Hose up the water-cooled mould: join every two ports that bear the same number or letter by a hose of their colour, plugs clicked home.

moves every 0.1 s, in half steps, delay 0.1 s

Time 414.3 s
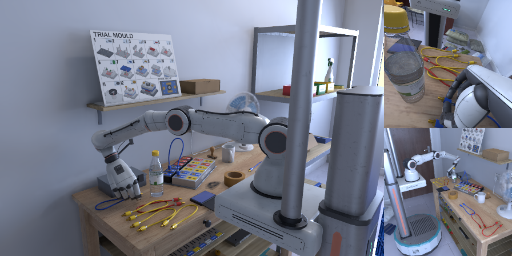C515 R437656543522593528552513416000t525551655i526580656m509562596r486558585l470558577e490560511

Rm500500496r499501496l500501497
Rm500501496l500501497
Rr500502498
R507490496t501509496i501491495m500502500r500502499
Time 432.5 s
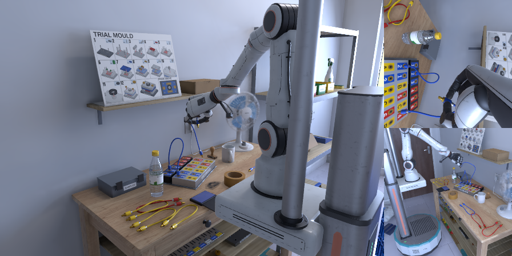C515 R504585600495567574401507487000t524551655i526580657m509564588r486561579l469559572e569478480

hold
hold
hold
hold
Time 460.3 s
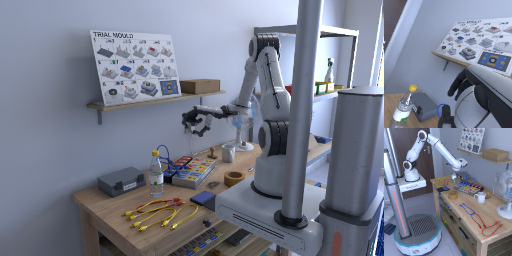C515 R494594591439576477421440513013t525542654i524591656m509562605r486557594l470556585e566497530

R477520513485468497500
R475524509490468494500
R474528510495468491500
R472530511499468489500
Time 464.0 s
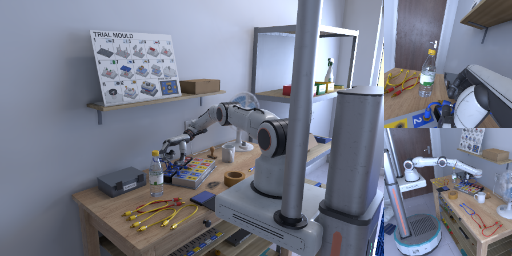C515 R472640596486582445415462464013t525542654i524591656m508562606r486557594l470556585e540564557

R507468505
R511460508
R511450512
R511444512m501500500
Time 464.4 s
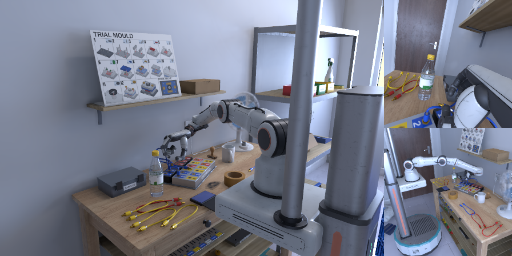C515 R474633598486582445415462464013t525542654i524591656m508562605r486557594l470556585e541561557

R507462505
R504486500
hold
Rm499500500
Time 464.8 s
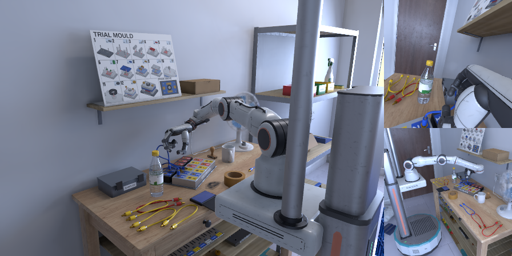C515 R475627600486582445415462464013t525542654i524591656m509562605r486557594l470556585e542558558

hold
hold
R500498496
hold
hold
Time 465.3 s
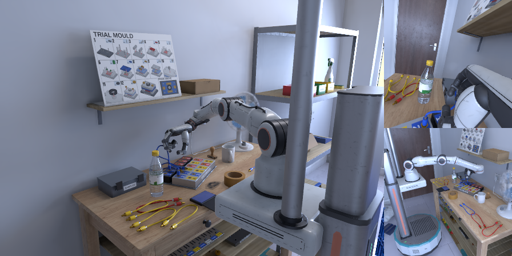C515 R475627600486582445415462464013t525542654i524591656m509562605r486557594l470556585e542558558

hold
R511482491495508498500
R522470486490516494500
R531478481487522493500
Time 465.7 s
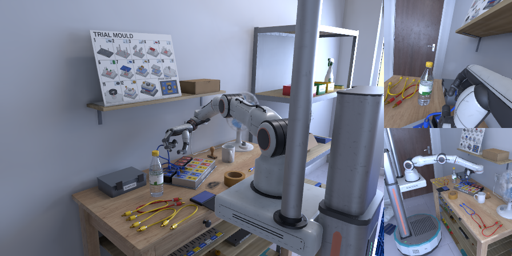C515 R476624598485581443413462469013t525542654i524591656m509562605r486557594l470556585e543555557

R536500474484524493500
R540510460484522493500
R537506447488516495500
R532496430496506500500
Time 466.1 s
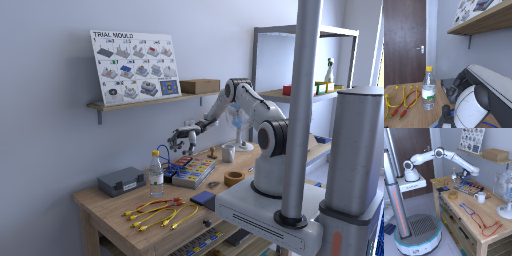C515 R483624591479575437407464488013t525542654i524591656m509562605r486557594l470556585e548538555

R528486414503494505500
R523480405509486509500
R522480403511484512500
R522476408515484515500
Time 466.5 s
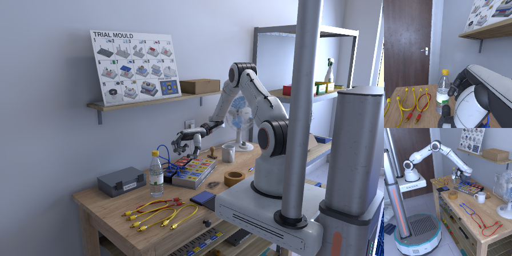C515 R489621572478576439410460483013t525542654i524591656m509562605r486557594l470556585e551522548

R526472415519486514500
R527466426518490504500
R524462436511492494500
R519466435501486490500
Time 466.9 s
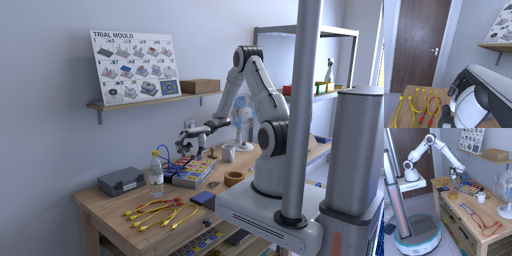C515 R494616556477582448414458471013t525542654i524591656m509562605r486557594l470556585e554506537

R514476435495482491500
R507488459494488494500
hold
R502498499
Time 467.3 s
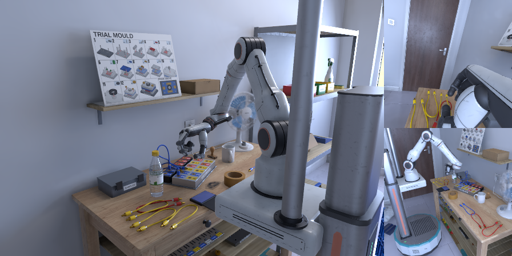C515 R497612545486583445415462464013t525542654i524591656m509562605r486557594l470556585e554498528

hold
hold
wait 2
R500498500
hold
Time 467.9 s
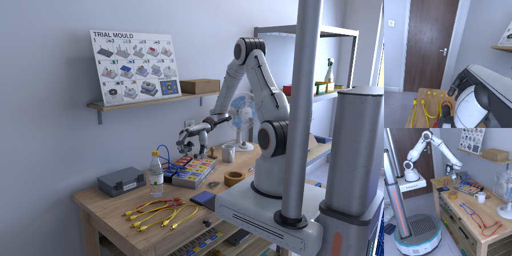C515 R497611545486582444415462464013t525542654i524591656m509562605r486557594l470556585e553499529

hold
R502500499
hold
B500497500
B499488500
